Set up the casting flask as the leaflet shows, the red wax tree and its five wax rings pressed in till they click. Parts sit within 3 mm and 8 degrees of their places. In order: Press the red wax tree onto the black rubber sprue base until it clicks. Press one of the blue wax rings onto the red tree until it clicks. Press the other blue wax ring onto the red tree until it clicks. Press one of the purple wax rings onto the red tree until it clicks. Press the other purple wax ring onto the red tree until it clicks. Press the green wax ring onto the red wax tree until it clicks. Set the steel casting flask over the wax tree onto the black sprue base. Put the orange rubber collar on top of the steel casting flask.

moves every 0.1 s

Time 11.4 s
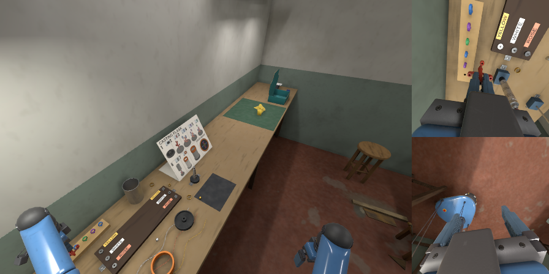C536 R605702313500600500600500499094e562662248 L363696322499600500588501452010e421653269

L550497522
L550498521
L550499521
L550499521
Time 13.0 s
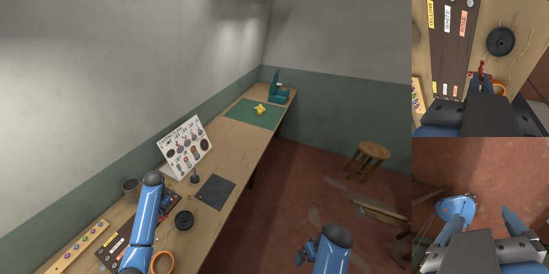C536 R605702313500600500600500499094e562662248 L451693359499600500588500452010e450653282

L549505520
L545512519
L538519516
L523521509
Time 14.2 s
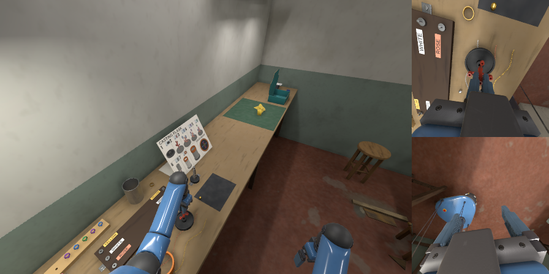C536 R604702313500600500600500499094e561662248 L473704369500600500588500452010e458648290

L498512501
L499510500
L500506500
L500505499
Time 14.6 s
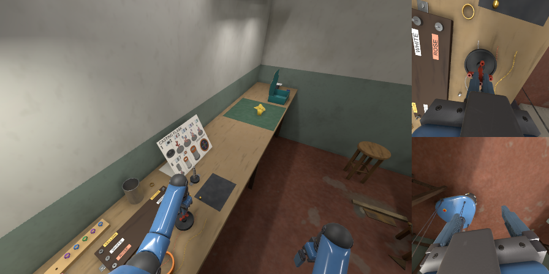C536 R605702313500600500600500499094e562662248 L473708369500600500588500452010e459648290

L500506499
L500507500
L500507500
L500506500
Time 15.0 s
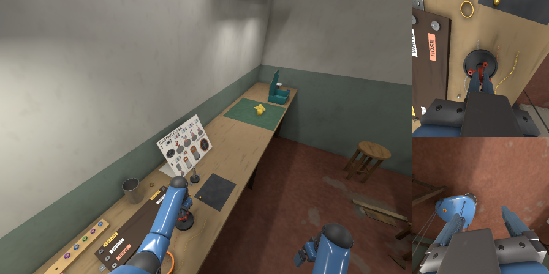C536 R605702313500600500600500499094e562662248 L473711369500600500588500452010e458648290

L500506500
L500506500
L500509500
L500511500
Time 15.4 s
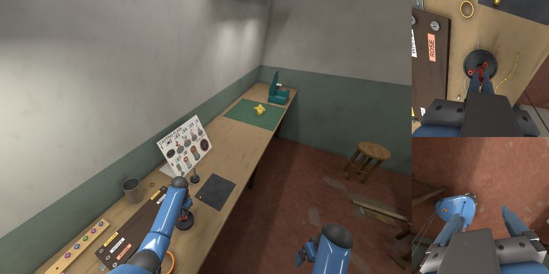C536 R605702314500600500600500499094e562662249 L473712370500600500588500452010e458647292

L500512500
hold
hold
L500502501
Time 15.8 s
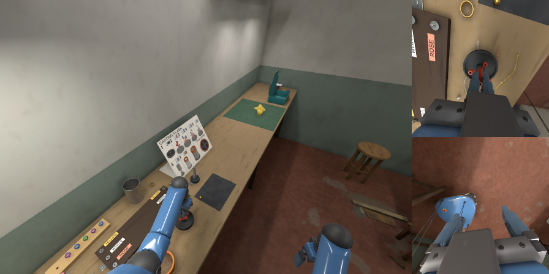C536 R605702314500600500600500499094e562662250 L473712370500600500588500452010e459647292

L500502500499500500510
hold
hold
hold
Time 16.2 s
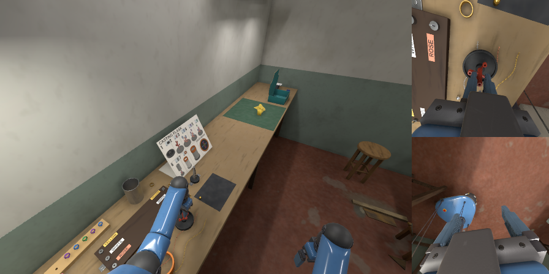C536 R604702313500600500600500499094e562662248 L473712369500600500588500452020e458648291

L500500500
L500491500
L499482500
L497478499
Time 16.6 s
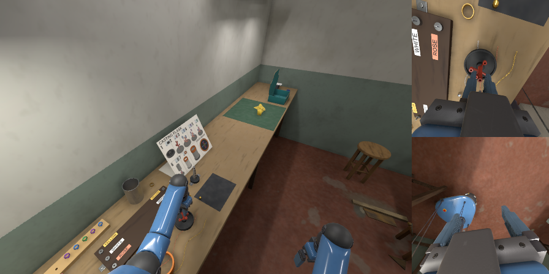C536 R605702313500600500600500499094e562662248 L473707369500600500588500452020e458648290

L493478497
L481479494
L467482491
L456488488
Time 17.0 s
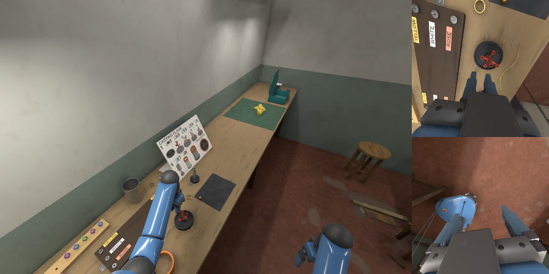C536 R604702313500600500600500499094e561662248 L462699366500600500588500452020e455650288

L451492486
L449497485
L449499485
L449501485
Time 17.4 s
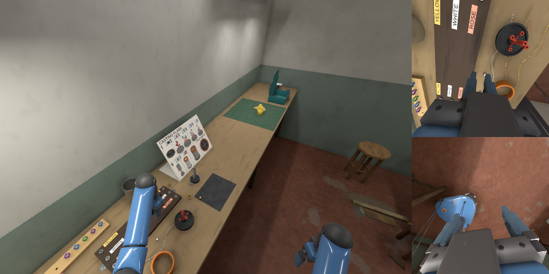C536 R605702313500600500600500499094e562662248 L440697359500600500588500452020e447653282

L449502485
L449502485
L449502485
L449503485
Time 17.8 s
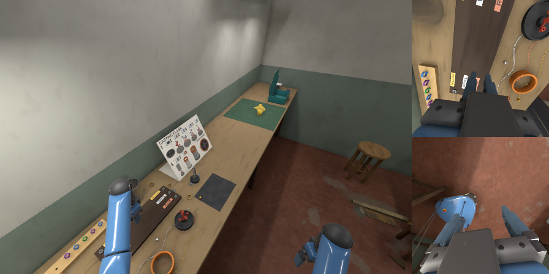C536 R605702313500600500600500499094e562662248 L421698353500600500588499452020e440654277

L448503485
L449503485
L449502485
L449502485
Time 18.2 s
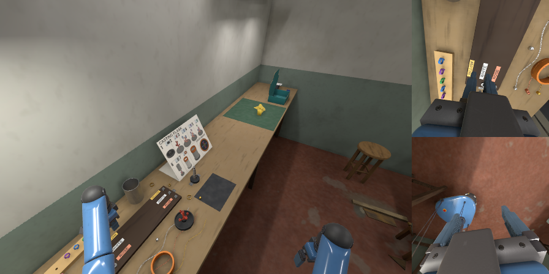C536 R605702313500600500600500499094e562662248 L398700346500600500588499452020e433654276

L449502485
L449503486
L449504486
L449507486
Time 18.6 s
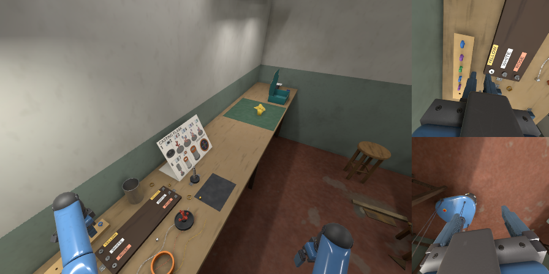C536 R605702313500600500600500499094e562662248 L373702339500600500588499452020e423651277

L451510485
L456516487
L463521489
L477522493
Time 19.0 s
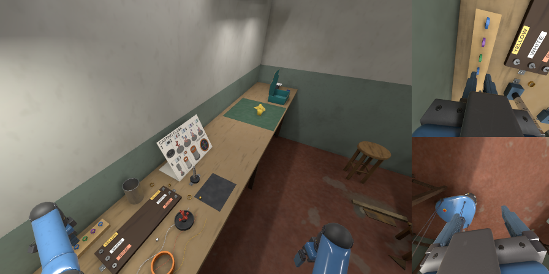C536 R605702313500600500600500499094e562662248 L355709334501600499588499452020e413646278

L491519498
L499511500
hold
hold
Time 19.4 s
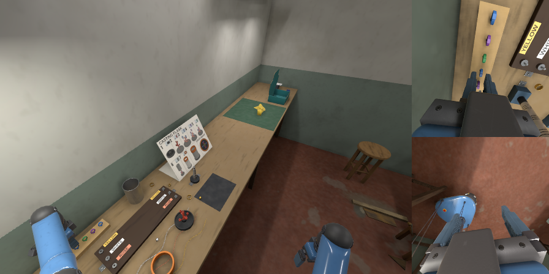C536 R605702313500600500600500499094e562662248 L353713333500600499588500452020e411645279

hold
L501508499
L501517499
L501519499
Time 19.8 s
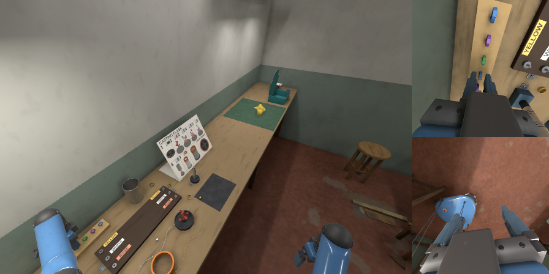C536 R605702313500600500600500499094e562662248 L354717333500600499588500452020e411645279

L500515500501500500500
L500509500
hold
hold
L500500499500500500480
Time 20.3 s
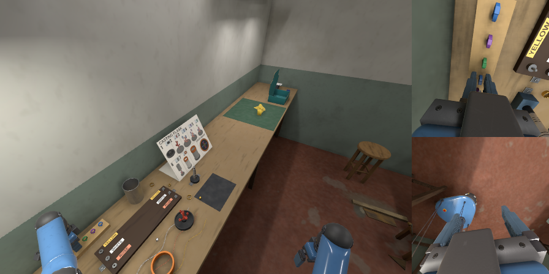C536 R605702313500600500600500499094e562662248 L354722333500600500588500452020e410644279

hold
L500500500
hold
hold
hold
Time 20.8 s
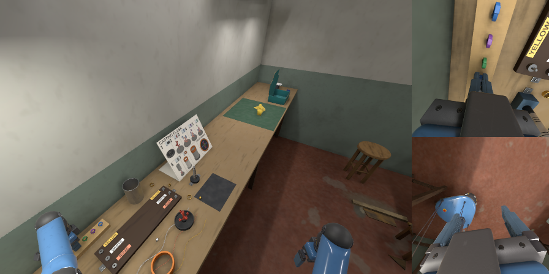C536 R605702313500600500600500499094e562662248 L354722333500600500588500452006e410644279

hold
hold
L500491500
L502482500500501500500
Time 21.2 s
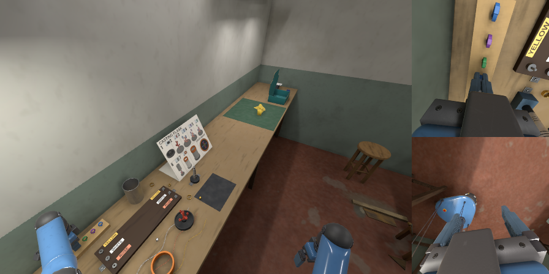C536 R605702313500600500600500499094e562662248 L354720333500600500588500452006e411645279

L508477502500502500500
L516476504500503500500
L529477508500504500500
L541480512499504500500
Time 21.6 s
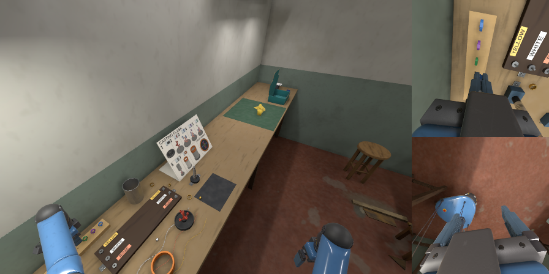C536 R605702313500600500600500499094e562662248 L361710335500600501586501448006e417649277

L547485514499504499500
L550489515500504499500
L550493516500505499500
L550495516500505500500
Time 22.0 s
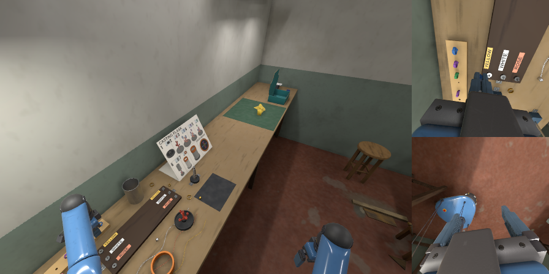C536 R604702313500600500600500499094e561662248 L382705342500600500582500443006e427653276

L550496517500505500500
L551497517500505499500
L550495517500504499500
L550494516500504499500
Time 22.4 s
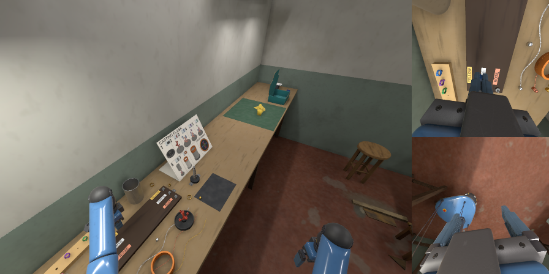C536 R605702313500600500600500499094e562662248 L404703350500600500578500437006e435654276

L550492516500503499500
L549491516500503500500
L549490516
L550491515500502499500
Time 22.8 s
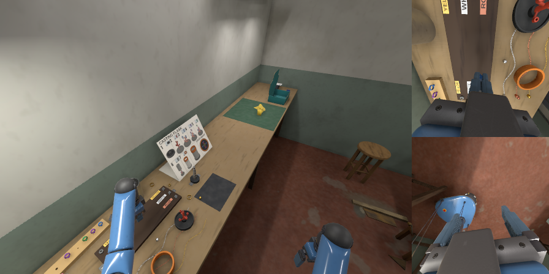C536 R605702313500600500600500499094e562662248 L426699357499600500575500434006e442654280

L550491515500502499500
L550492516500502500500
L550494516501502500500
L550496515501502499500
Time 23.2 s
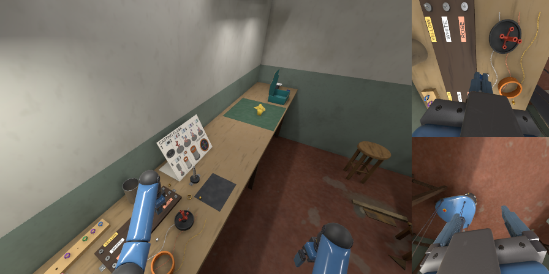C536 R605702313500600500600500499094e562662248 L448696364499600500573501432006e449651285

L550499515500502499500
L549503515500503499500
L545510513500503500500
L537516511500502500500
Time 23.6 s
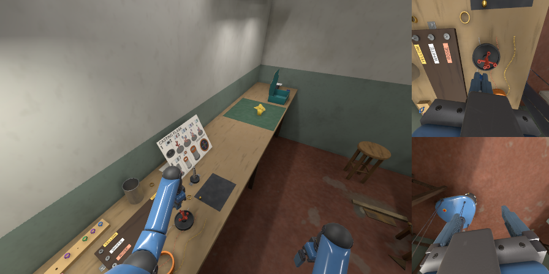C536 R605702313500600500600500499094e562662248 L470698370500600500570500429006e457647292

L526520508501502499500
L516522505501502499500
L507522502
L502518501
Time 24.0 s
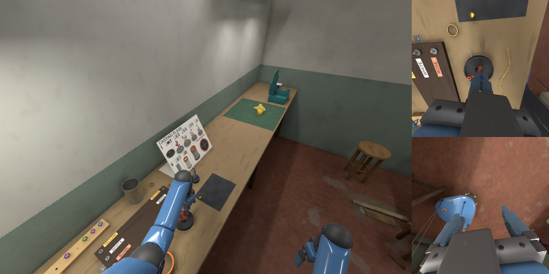C536 R604702313500600500600500499094e561662248 L478707373500600500568500427006e461645295

L500510500
hold
L500500500
hold
L500501500
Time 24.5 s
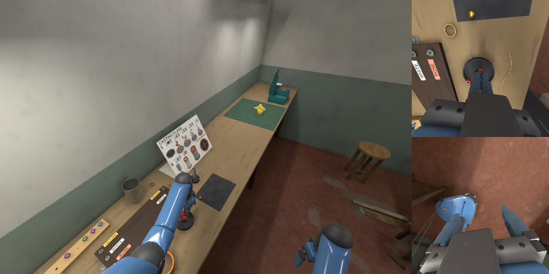C536 R605702313500600500600500499094e562662248 L478710373500600500568500427006e461644295

L499506500500501500500
L499511500
L499510500
L500506500
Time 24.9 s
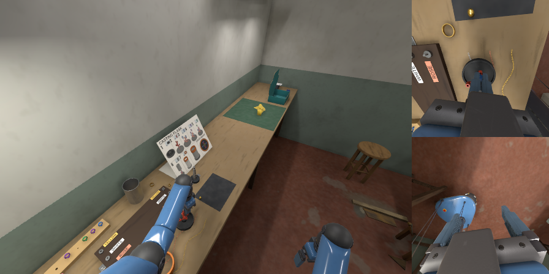C536 R605702313500600500600500499094e562662248 L478714373500600500568500427006e461644296

L500505499
L500506499
L500507500
L500507500
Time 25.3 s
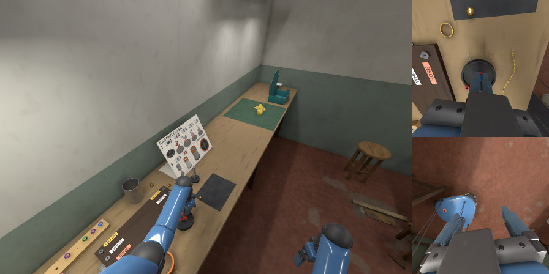C536 R605702313500600500600500499094e562662249 L478715373500600500568500427006e461644296

L500509499
L500511499
L500512499
L500513499499500500500
